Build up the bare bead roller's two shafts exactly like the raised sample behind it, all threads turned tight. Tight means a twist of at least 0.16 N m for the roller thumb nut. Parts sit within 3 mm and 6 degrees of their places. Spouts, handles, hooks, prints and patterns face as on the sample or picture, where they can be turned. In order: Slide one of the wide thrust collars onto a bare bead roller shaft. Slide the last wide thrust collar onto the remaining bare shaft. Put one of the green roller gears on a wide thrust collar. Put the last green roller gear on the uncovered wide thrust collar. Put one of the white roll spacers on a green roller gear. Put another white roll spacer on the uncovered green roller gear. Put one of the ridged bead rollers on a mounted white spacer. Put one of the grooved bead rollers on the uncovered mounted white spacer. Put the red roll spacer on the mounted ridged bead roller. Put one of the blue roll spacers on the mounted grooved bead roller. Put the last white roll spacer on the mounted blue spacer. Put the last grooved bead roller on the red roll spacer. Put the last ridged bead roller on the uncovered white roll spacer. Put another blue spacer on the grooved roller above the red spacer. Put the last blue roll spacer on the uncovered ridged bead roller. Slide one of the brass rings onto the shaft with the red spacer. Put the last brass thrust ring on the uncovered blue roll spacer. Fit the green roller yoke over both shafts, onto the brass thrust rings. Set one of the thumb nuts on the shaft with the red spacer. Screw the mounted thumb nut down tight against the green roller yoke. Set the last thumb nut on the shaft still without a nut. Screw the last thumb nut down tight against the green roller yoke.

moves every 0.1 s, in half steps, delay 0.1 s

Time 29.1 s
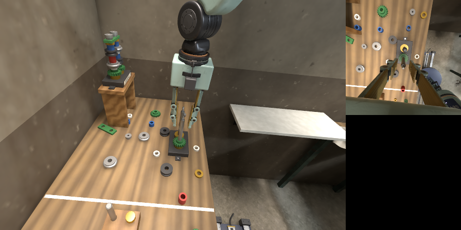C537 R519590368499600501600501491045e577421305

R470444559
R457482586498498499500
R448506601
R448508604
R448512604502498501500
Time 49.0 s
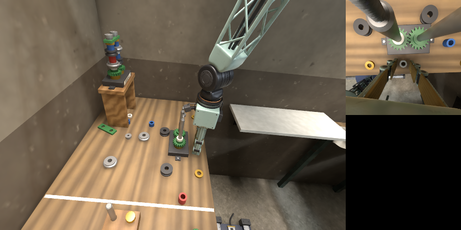C537 R540633368500600500522500598046e569441330

hold
hold
hold
hold
hold
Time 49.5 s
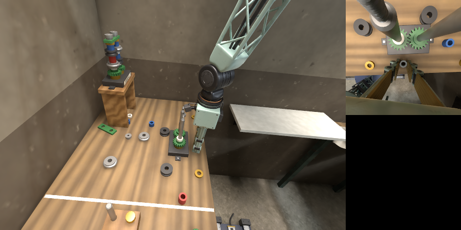C537 R540633368499600500522500598026e569440330

hold
hold
R500484500
R500462500500502500500
R497434501498512499500
R493420505498522499500
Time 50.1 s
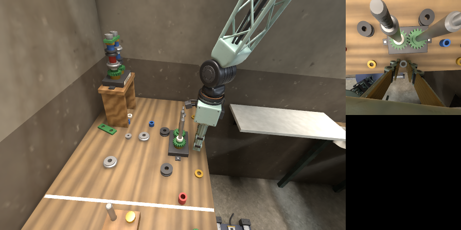C537 R540625369499600500526500597026e572435326

R490424506498530499500
R489436507500536500500
R489444507500538500500
R489444507498538499500
R487446506498536499500
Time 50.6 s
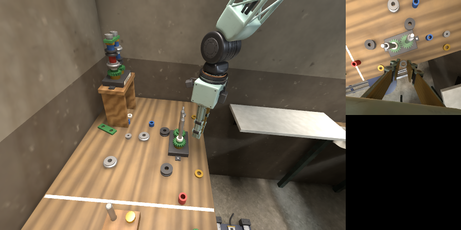C537 R537608370499600500555500584026e578426316

R489448507498536499500
R489446507500536500500
R489446507500536500500
R489448507500536500500
R488450509500538500500
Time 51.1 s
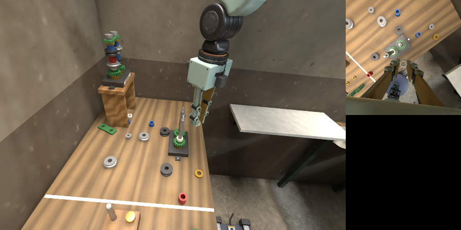C537 R534593372500600500579500561026e583421309

R486454508500538500500
R482460511500536500500
R479464513500536500500
R478468515500536500500
R475476515500536500500
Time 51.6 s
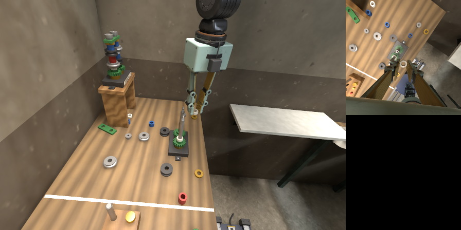C537 R529582375500600500595500530026e584419306

R470482520499536502500
R466490519499536502500
R465494521500534500500
R471500518502526501500
R481504512502516501500
